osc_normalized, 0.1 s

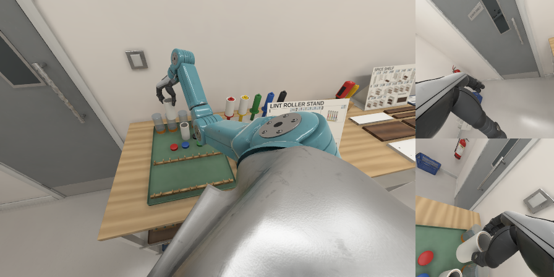R 556 -474 258, 0 0 -100, 99 10 0, 42, tips 15 18 124, 21 75 125, 4 75 125. L 458 335 529, 0 0 -100, -100 0 0, 96, tips 15 12 123, 21 -106 124, 4 -106 125. Base. Head -58 46. Camera 78 -68 618, 37 -59 -72, -85 -53 0

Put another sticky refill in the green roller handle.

[0.000, 0.000, 0.000, 0.000, 0.000, 0.000, 0.45, 0.000, 0.000, 0.000, 0.000, 0.000, 0.000, 0.000, 0.000, 0.000, 0.000, 0.000, 0.000, 0.000, 0.000, 0.000, -1.00, 0.000, 0.000, 0.000, 0.000, 0.000, 0.000, 0.000, 0.000, 0.000, -0.040, -0.034, 0.000, 0.000, 0.000]
